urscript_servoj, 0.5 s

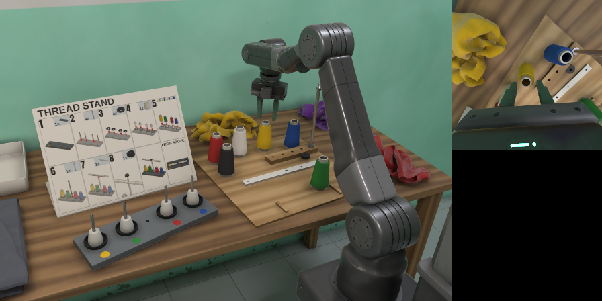R joints 0 48 53 0 78 45, 692 -61 136, 0 0 -100, -71 -71 0, 41. Torso joints 357. Base. Camera -488 649 777, 78 -37 -50, -41 -91 3
servoj([-0.0060, 0.8394, 0.9312, 0.0006, 1.3667, 0.7921])
rq_move(160)
set_torso([0.357])
set_base([0.000, 0.000, 0.0000])

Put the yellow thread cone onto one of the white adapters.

servoj([-0.0084, 0.8499, 0.9430, 0.0007, 1.3442, 0.7944])
set_base([0.000, 0.000, 0.0002])
